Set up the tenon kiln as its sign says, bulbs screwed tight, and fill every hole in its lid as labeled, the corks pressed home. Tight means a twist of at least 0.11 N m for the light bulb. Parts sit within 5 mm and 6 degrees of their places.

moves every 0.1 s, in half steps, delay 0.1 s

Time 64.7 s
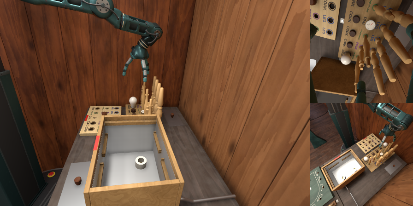C526 R484566470500600500600500494148t500416653i573542653m427542653e444489443

hold
R500494500
R500480500e500480500
R500464500e500466500
R498454500e500450500
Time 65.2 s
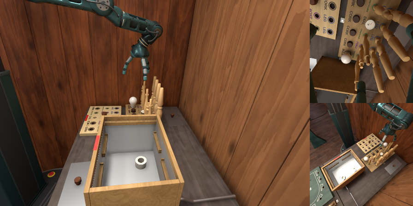C526 R484562470500600500600500494148t500416653i573542653m427542653e445484443

R498450500e502444500
R500452500e500450500
R500466500e498470500
R500484498e498490500
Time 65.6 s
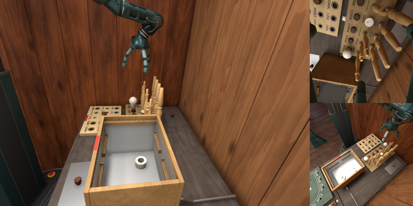C526 R484552470500600500600500494148t500416653i573542653m427542653e445474443

Re498500500
R500500500
hold
hold
hold
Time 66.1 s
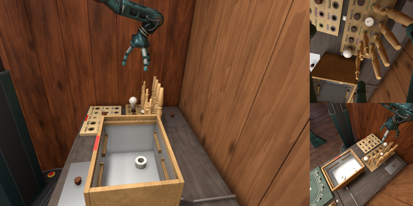C526 R484552470500600500600500494148t500416653i573542653m427542653e444474443

R502500500
R506502503503494496500
R509510508505486493500
R515512515506478489500
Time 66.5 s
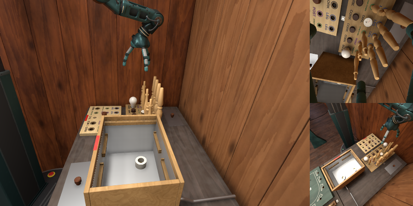C526 R485553470503600502600497499148t500416653i573542653m427542653e444475443

R520518522509470485500
R523520529512462480500
R522522533512454478500e484540511
R520522534512448478500
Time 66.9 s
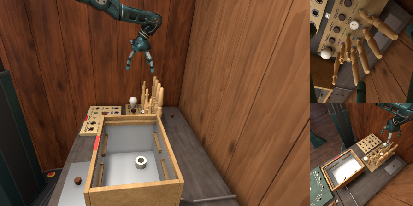C526 R490557477514598512595483525148t500416653i573542653m427542653e441484445

R514522535511442476500
R508520534509438475500
R498520532506434477500
R490516529504430478500
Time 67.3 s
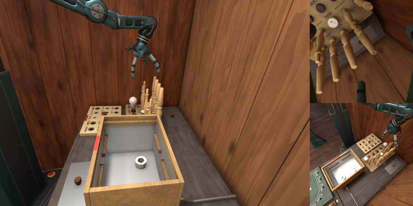C526 R492561484521594528570465563148t500416653i573542653m427542653e435497447

R480516521500428480500
R473512513495430481500
R467510504491432482500
R462508497489436484500
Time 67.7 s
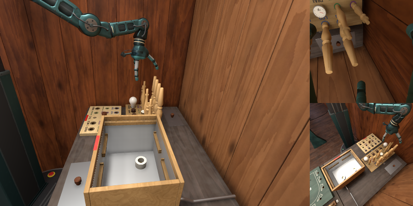C526 R487564488517592536523461589148t500416653i573542653m427542653e426511446

R459506488486440487500
R461504482484446489500
R462502476481452490500
R464502475483458493500
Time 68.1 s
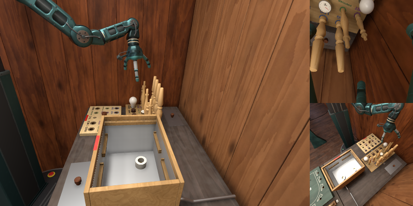C526 R478565484512594531481472594148t500416653i573542653m427542653e417521444

R470500476485466495500
R475498479487474495500
R481498482488480498500
R488500488492488499500
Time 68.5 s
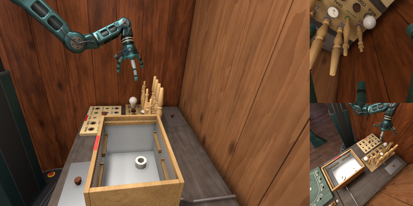C526 R472565479509597523461482590148t500416653i573542653m427542653e411527442

R495500495
hold
hold
R490514498t500503500i498499500m502499500
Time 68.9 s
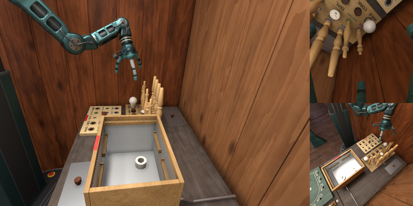C526 R472565478509597522459484590148t500416653i573542653m427542653e410527442

R478528496498500502500t500508500i493496500m507496500
R465548493t500512500i490494500m510494500
R453564491498500502500t500510500i490495500m510495500
R441582489498500502500t500508500i491495500m509495500
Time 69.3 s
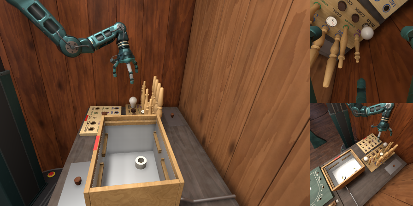C526 R464575477508598520459485590128t500428653i563536653m437536653e404533439

R435588488498500502500t500505500i491495500m509495500
R437584486496500501500t500505500i491495500m509495500
R449570488496500501500t500506500i491495500m509495500
R465550493t500507500i491495500m510495500
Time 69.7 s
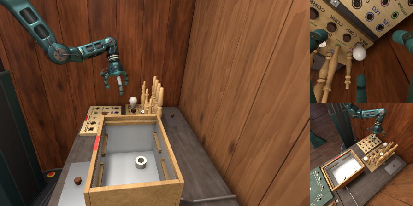C526 R452593474507598517459487590107t500435653i552530653m448530653e393539434

R476532497500500502500t500508500i490494500m510494500
R488516498t500508500i490494500m510494500
Rt500508500i490494500m510494500
Rt500508500i496497500m504497500
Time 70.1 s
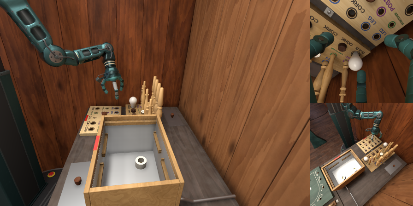C526 R448597473507598517459487590082t500445653i540523653m460523653e391540432

Rt500508500i495497500m505497500
Rt500511500
R500500500t500503500i494497499m506497499 B503500496
Rt500515496i479488493m520488493 B512500483
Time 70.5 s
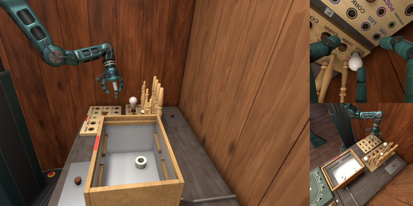C526 R449597473507598517459487590067t500456653i535520653m465520653e392540432

Rt500504500i499500500m500500499 B523499465
Ri505503501m495503501 B530499454
R511504495 B530499456
Rt500499500 B522499469
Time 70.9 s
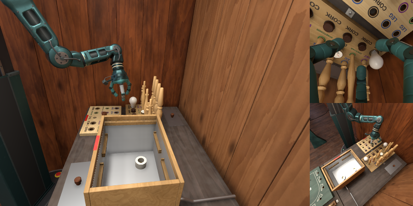C526 R467597459508598516470487595061t500460653i533519652m467519652e405540425

B509500489
R488494505 B504500512
B507500532
R494498506 B514501548
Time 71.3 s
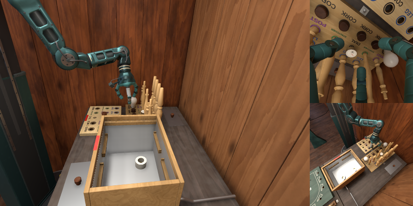C526 R469596460509598517469487594063t500460652i535520652m465520652e409540425

B518501559
R512506499 B521501563
B520501561
B518501555
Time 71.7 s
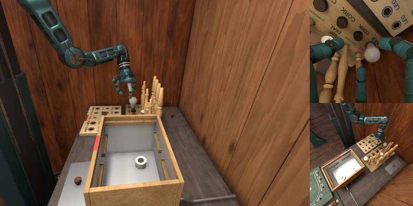C526 R468597478505598518452487587064t500460652i535520652m465520652e413540433

B513500542
B508500525
R501498496
hold
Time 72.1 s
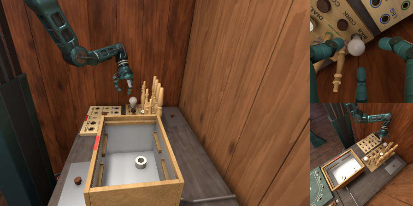C526 R464597487504598518445487582064t500460652i535520652m465520652e414540437

hold
hold
hold
hold
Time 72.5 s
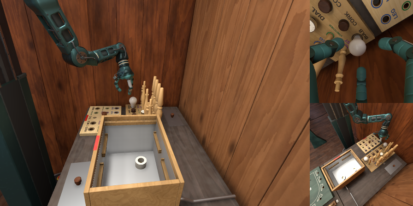C526 R464597486504598518445487582064t500460652i535520652m465520652e414540437

hold
hold
hold
hold
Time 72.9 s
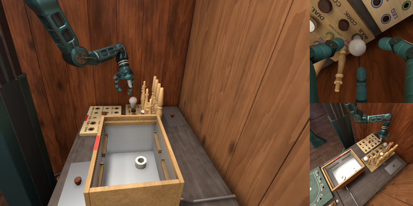C526 R464597486504598518445487582064t500460652i535520652m465520652e414540437

R501502504499492497500
R504506512499484497500
R506512519499474496500
R510516525498466493500
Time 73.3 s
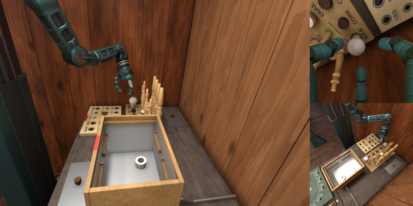C526 R465598489504598518436489576064t500460652i535520652m465520652e414540437

R512522530497456490500
R515524535498448489500
R517526536498448489500
R522528534498450489500
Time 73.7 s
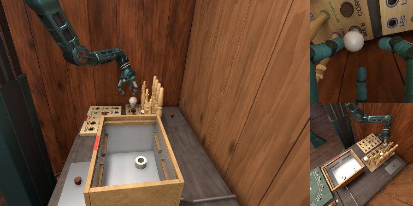C526 R468604496504598517412496548064t500460652i535520652m465520652e415539439

R526532527498460493500
R527536519499472496500
R518542509501484496500
R506546502t500503500i498499500m502499500
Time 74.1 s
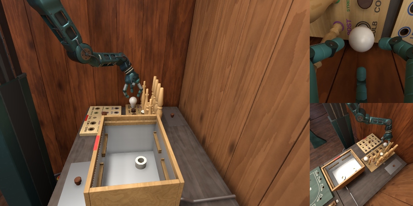C526 R473612500504598517404500526064t500460652i535520652m465520652e418537443

R500542500t500505500i496498500m504498500
R498536499t500505500
R500526500t500505500i496498500m504498500
R500514500t500505500i496498500m504498500
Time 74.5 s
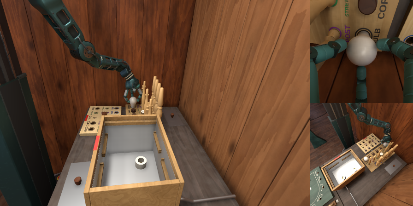C526 R473620500505598517404500526054t500465652i531518652m469518652e420535446

Rt500505500i496498500m504498500
Rt500501500i499500500m501500500
Rt500505498i494496498m507496498
R500502500t500510496i487493495m513493495
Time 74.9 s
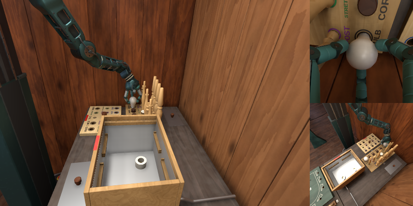C526 R473620500505598517404500526050t500468653i529517652m471517652e420535446

Rt500513495i483490493m517490493
Ri484491494m516491494
R501498498
R501484498
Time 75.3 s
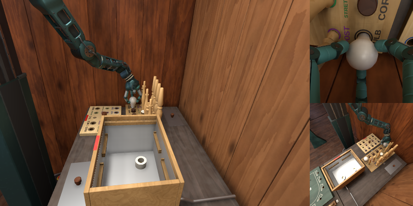C526 R473620500505598517404500526048t500469652i528516652m471516652e420535446

R500468500
R496456499
R492452493498502499500
R480452478498504499500
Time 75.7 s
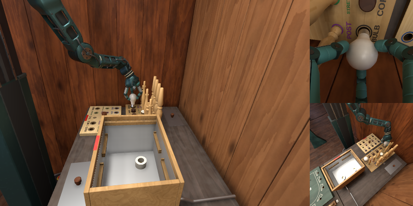C526 R473612500505598517404501527048t500469652i528516652m471516652e417538442

R470452459499508497500
R480452433499510497500
R496452411500512500500
R510452397499512502500
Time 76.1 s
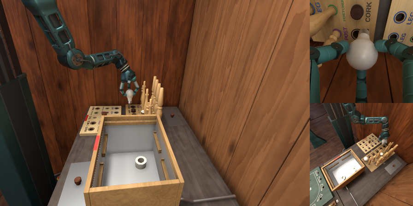C526 R469601486508598516406502534048t500469652i528516652m471516652e409544429

R520452392499512502500
R527452393499512502500
R526452394499512502500
R526452394498512499500
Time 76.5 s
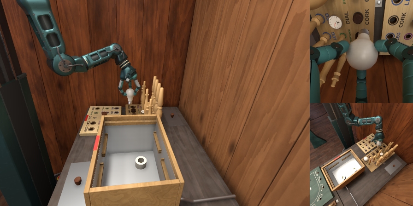C526 R474590463508598516409500542048t500469652i528516652m471516652e405546418

R527452393498512499500
R527452393497512501500
R527452393497510501500
R527452393498510499500
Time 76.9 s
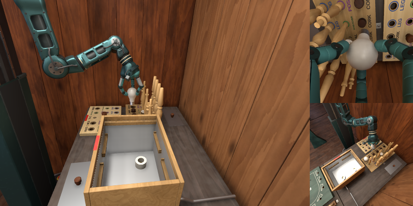C526 R479580439509599514413500549048t500469652i528516652m471516652e404547413

R527452393498512499500
R527452393498512499500
R527452393496512499500
R527454391496512499500
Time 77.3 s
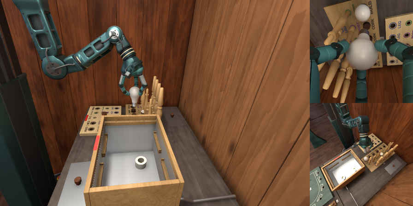C526 R485569416510599513418501557048t500469652i528516652m471516652e408546410

R527460393496512499500
R524478400496512501500
R521502414497512501500
R518532428500512500500
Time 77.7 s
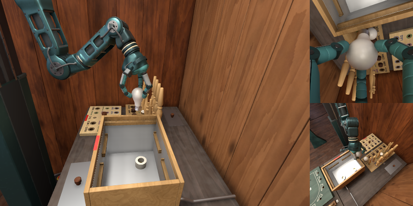C526 R490565394511599510423502564048t500469652i528516652m471516652e416545406

R518560439501512498500
R516588446503514499500
R515604452503516499500
R516612457503514499500
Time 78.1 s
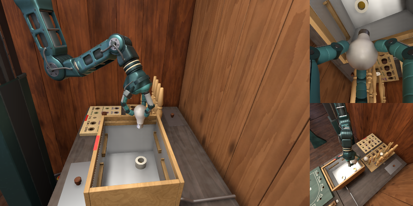C526 R494582381512599511430500571048t500469652i528516652m471516652e414545403

R514610462503514499500i484492495m516491494
R509600476503512499500i484492495
R506584489i484492495
R504562499i484492494
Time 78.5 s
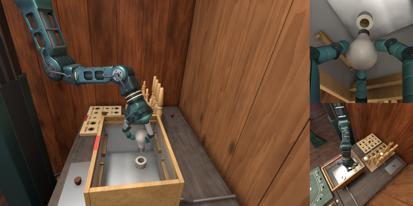C526 R496603375513598513436499576048t500469652i528516652m471516652e414545402

R501540504498502499500i484492494
R499520504i484492494
R499506502i484492494
Ri484492494
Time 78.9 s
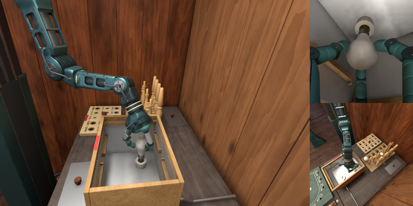C526 R496609376513598512436499577048t500469652i528516652m471516652e415545402

Ri484492494
R500500500i484493494
R500508500i484493494
R498516499i484493494
R498520499i484493494
R498522499i484493494
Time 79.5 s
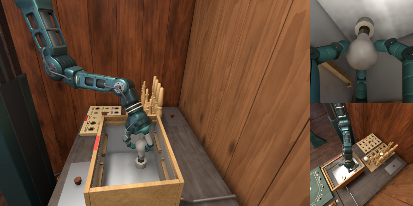C526 R496611376513598512436499577048t500469652i528516652m471516652e415545402

R500522500i484493494
R500520500500502500500i484493494m517491494
R499512502500516500500i484493494m517491494
R499508504500532500500i484493494m516492494
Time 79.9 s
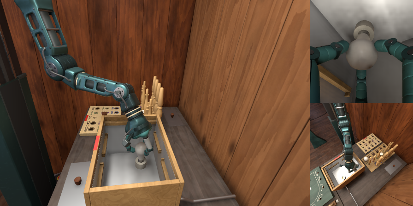C526 R496615375514598512438499578048t500469652i528516652m472516651e416545402

R499508504500544500500i484493494m516492494
R499508504502550501500t500509497i488495496m512494496
R499506504499542502500t500503499i496498499m504498499
R499506504499528502500t500499500i500500501m500500501
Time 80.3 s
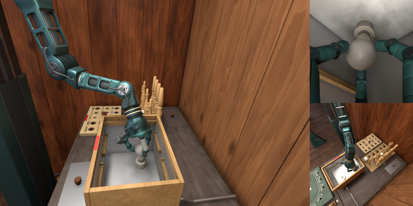C526 R496615375517598507465499594048t500469652i528516651m471516651e418544403

R499502502500516500500t500499500i501501500m499500500
R499496502t500498500i501501500m499501500
R497482501t500498500i502501500m498501500
R496468501t500498500i502501500m498501500
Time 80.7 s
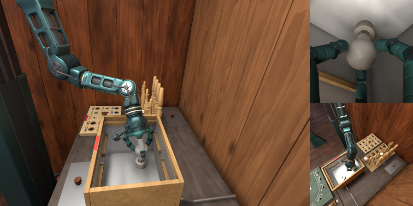C526 R496614376518598505475499597053t500466652i530518652m470517652e418544403

R494462500t500498500
R492464499t500498500
R494478498t500498500i501501500m499501500
hold
